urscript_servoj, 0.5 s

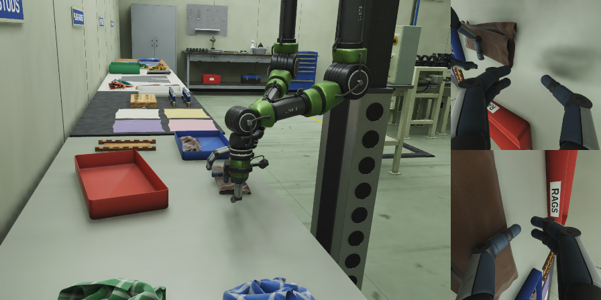R joints -55 -11 81 -16 -61 62, 387 1 863, 84 -1 -55, 55 0 84, 16, tips 0 -17 145, 12 17 147, -12 16 146. L joints 11 -11 90 -4 -78 -100, 369 202 874, 0 -59 -81, 0 81 -59, 50, tips 0 34 145, 12 -33 147, -12 -33 147. Torso joints 830. Base. Camera 637 1257 1316, -22 -93 -29, -98 21 4
servoj([-0.9533, -0.1925, 1.4137, -0.2738, -1.0705, 1.0755]) # right
rq_move(223) # right
set_thumb([0.000, -0.017, 0.145]) # right
set_index([0.012, 0.017, 0.147]) # right
set_middle([-0.012, 0.016, 0.146]) # right
servoj([0.1899, -0.1955, 1.5787, -0.0685, -1.3701, -1.7501]) # left
rq_move(155) # left
set_thumb([0.000, 0.034, 0.145]) # left
set_index([0.012, -0.033, 0.147]) # left
set_middle([-0.012, -0.033, 0.147]) # left
set_torso([0.830])
set_base([0.000, 0.000, 0.0000])

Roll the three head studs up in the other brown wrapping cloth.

servoj([-1.0138, -0.2205, 1.4265, -0.2959, -1.0696, 1.1468]) # right
rq_move(215) # right
set_thumb([0.000, -0.021, 0.146]) # right
set_index([0.012, 0.017, 0.146]) # right
servoj([0.1898, -0.1955, 1.5797, -0.0686, -1.3712, -1.7501]) # left
set_base([0.000, 0.000, -0.0001])
